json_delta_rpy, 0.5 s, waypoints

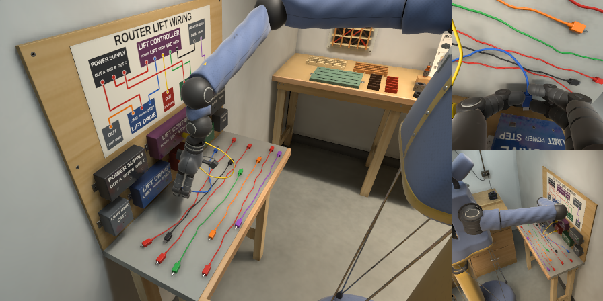R 760 78 86, 22 11 -97, -20 98 7, 5, tips 0 -16 160, 15 9 162, -15 14 162. Base. Camera 335 681 768, 33 -74 -58, -91 -40 0

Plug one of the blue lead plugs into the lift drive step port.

{"arm": {"position": {"x": 23.6, "y": -8.9, "z": 4.8}, "rotation": {"roll": 0.9, "pitch": 0.0, "yaw": -13.7}, "grip": 0.00, "thumb": {"thumb_x": 0.0, "thumb_y": 24.0, "thumb_z": -16.0}, "index": {"index_x": 0.0, "index_y": -20.0, "index_z": -13.0}, "middle": {"middle_x": 0.0, "middle_y": -22.0, "middle_z": -13.0}}}
